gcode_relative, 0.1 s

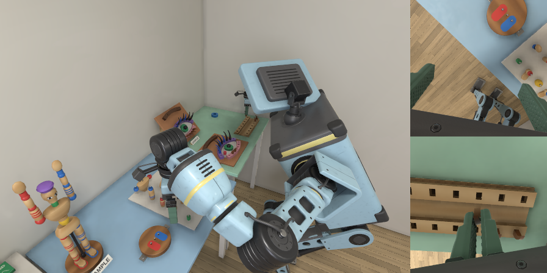R 371 -611 832, 0 -1 -100, 10 -100 1, 8. L 501 427 997, 1 0 -100, 34 -94 0, 110. Base. Camera 299 818 1492, 22 -82 -53, -97 -26 -1

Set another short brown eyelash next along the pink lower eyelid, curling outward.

T1 G91 G1 X0.5 Y21.9 Z0.3 A-0.2 B-0.1 C9.2 S0.1
